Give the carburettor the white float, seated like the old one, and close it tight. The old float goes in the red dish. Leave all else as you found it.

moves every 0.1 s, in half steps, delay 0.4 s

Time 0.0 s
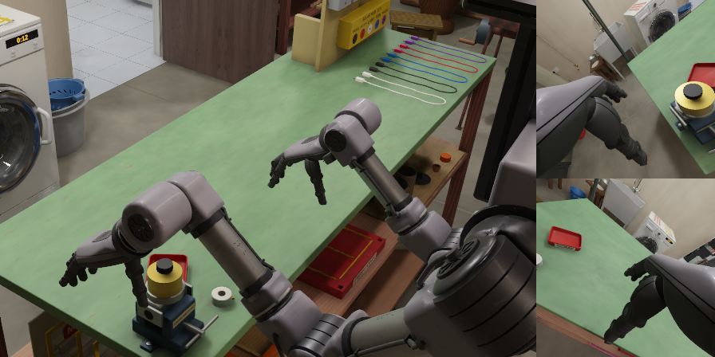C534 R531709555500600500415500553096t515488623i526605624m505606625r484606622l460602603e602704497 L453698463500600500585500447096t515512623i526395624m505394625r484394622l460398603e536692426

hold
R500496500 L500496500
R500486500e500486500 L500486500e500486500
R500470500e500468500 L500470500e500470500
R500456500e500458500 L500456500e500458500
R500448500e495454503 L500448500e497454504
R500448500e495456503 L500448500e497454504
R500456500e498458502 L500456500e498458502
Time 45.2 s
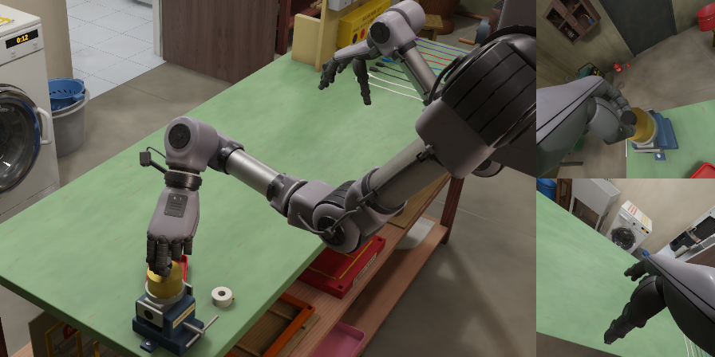C534 R558678612500600500422500562096t515488623i526605624m505606625r484606622l460602603e621673546 L470707489500600500520500598020t514471624i522435625m505437625r488457555l472460551e545665473

Lt501500500i500499500m500499500
Lt501500500i500499500m500499500
Lt501504500i500495500m500494500
Lt501509500i501492500m500490500r500502504l500501504
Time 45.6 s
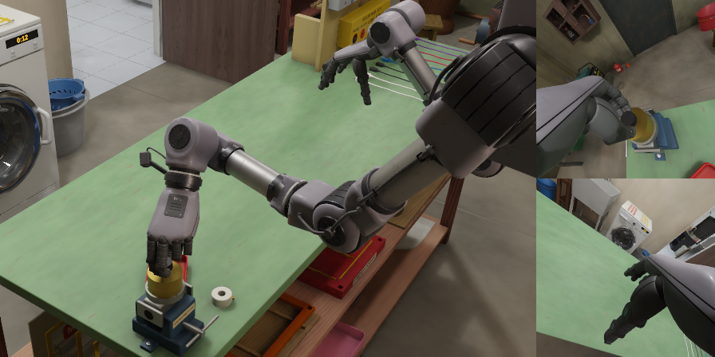C534 R558678612500600500422500562096t515488623i526605624m505606625r484606622l460602603e621673546 L470707489500600500520500598023t513473625i522434626m505436625r488457555l472460551e545665473

Lt501511500i501490500m500489500r500503506
Lt500511500i501489500m500489500r500502507l500501504
Lt500510500i501489500m500489500r500501506l500501504
L500502500t500510500i501489500m500489500r500501504l500501504
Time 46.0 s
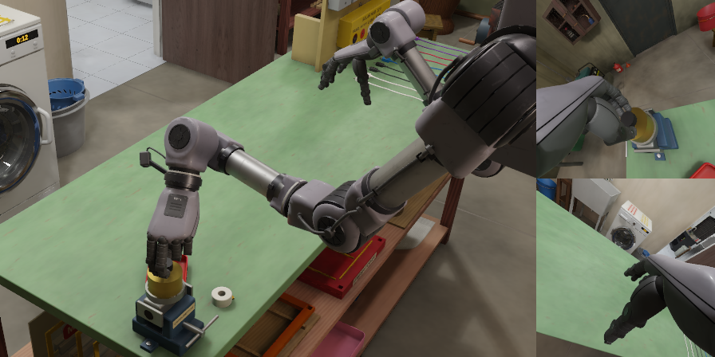C534 R558678612500600500422500562096t515488623i526605624m505606625r484606622l460602603e621673546 L470707489500600500520500598030t515476625i522430626m505432625r488457556l472460551e545665473

L502508500500504500500t500508500r500501503l500501503
L502514500500510500500l500501502
L500518500500514500500r500500501
L500520500500516500500
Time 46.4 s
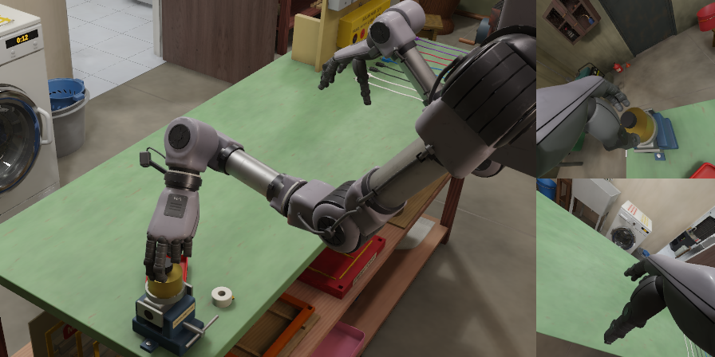C534 R558678612500600500422500562096t515488623i526605624m505606625r484606622l460602603e621673546 L470707489500600500520500598054t515488625i524418626m505419625r489459563l473461556e545665473

L500520500500514500500
L500516500500512500500
L498512500500510500500
L500508500500508500500
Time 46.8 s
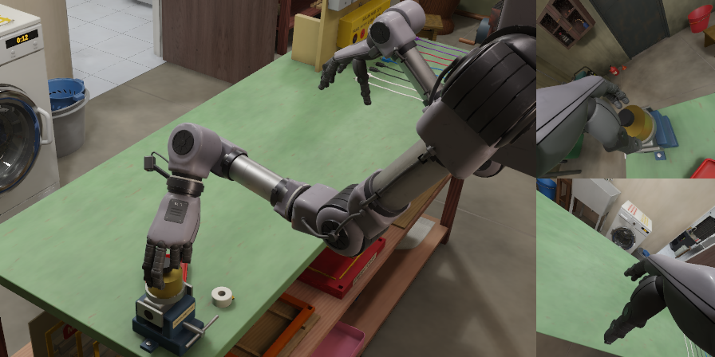C534 R558678612500600500422500562096t515488623i526605624m505606625r484606622l460602603e621673546 L470710489500600500528500596069t515495625i524411626m505412625r489460566l473463559e546666472

L500506500
hold
hold
hold
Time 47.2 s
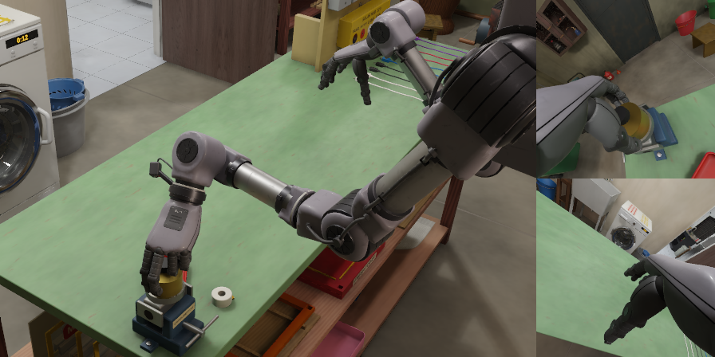C534 R558678612500600500422500562096t515488623i526605624m505606625r484606622l460602603e621673546 L470713489500600500536500593069t515496625i524411626m505412625r489460566l473463559e548667471

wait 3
Lt500498500i500503500m500503500
L500500498t500496500i500504500m500505500
L500496498500498500500i500504500m500505500
L500492500500494500500t500496500i500504500m500505500
L500492502500484502500t500496500i500504500m500505500
L500494500500476500500i500504500m500505500
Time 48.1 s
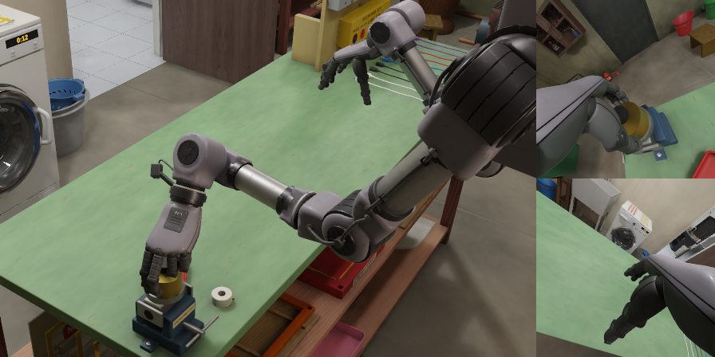C534 R558678612500600500422500562096t515488623i526605624m505606625r484606622l460602603e621673546 L470714489500600500537500593069t515495625i524411626m505412625r489460566l473463559e549667471

L500492500500478500500t500501500i500505500m500500499
L500486500500486500500t500496500i500502500m500502500
L502476500500494500500t501485499i500505500m500506499r500499498l500499498
L498462502500500500500t502476497i499509499m500511498r500500497l500500497
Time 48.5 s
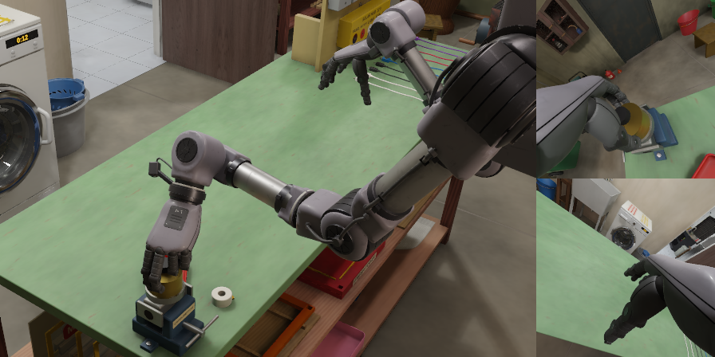C534 R558678612500600500422500562096t515488623i526605624m505606625r484606622l460602603e621673546 L470713489500600500531500595058t515491625i524417626m505418625r489460566l473463559e548667471

L493450505500512500500t502475496i499511498m500512497r500500497
L486448509500524500500t502474496i499514498m500514497r500500497l500500498
L483466511500532500500m500515497r500500497l500500498
L481484512500536500500r500500497l500500498
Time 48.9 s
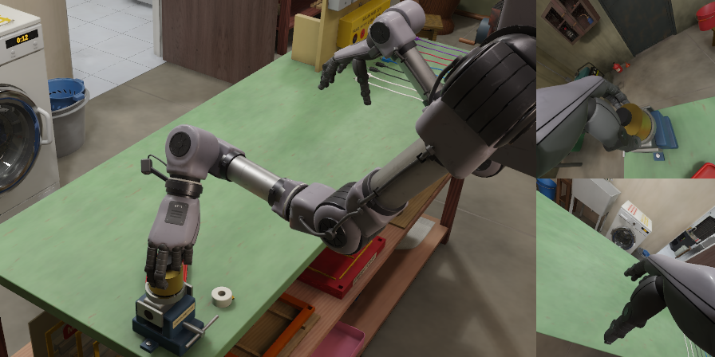C534 R558678612500600500422500562096t515488623i526605624m505606625r484606622l460602603e621673546 L470710489500600500521500598056t515491625i524419626m505419625r489460566l473462559e545665473

L481496512498536500500m500514497r500500497l500500498
L481502512500538500500
L479506512500538500500r500499497l500499498
L479508512500538500500
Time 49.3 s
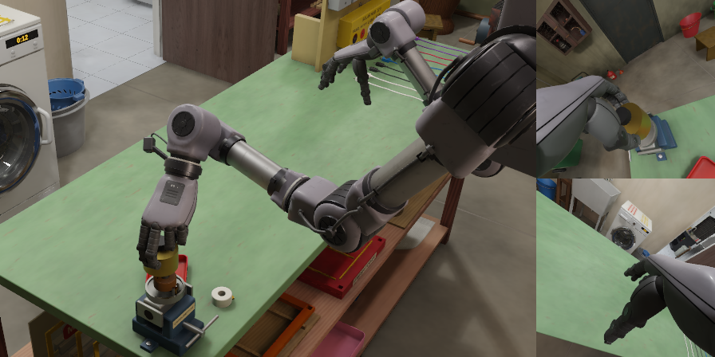C534 R558678612500600500422500562096t515488623i526605624m505606625r484606622l460602603e621673546 L467700491500600500535500594054t515489625i524419625m505420625r489460562l473462556e546665473

L479508514500538500500
L481508512502536500500t501474496r500499499l500499498
L481508512502538500500
L481510512500538500500
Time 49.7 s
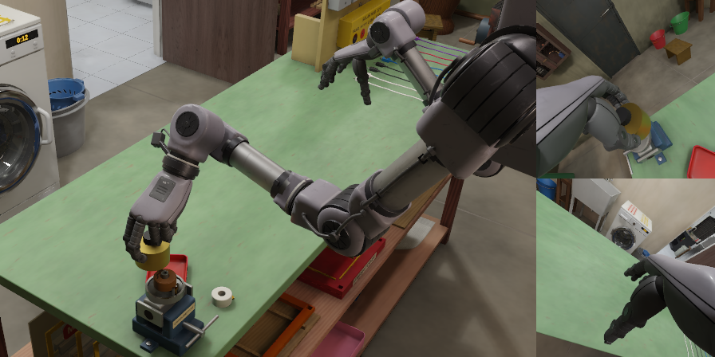C534 R558678612500600500422500562096t515488623i526605624m505606625r484606622l460602603e621673546 L464700493500600500556500583054t515489625i524419625m505420625r489460559l473462554e547666472

L481510514500538502500
L481508514502538502500
L479508512502538500500
L479508512500538500500
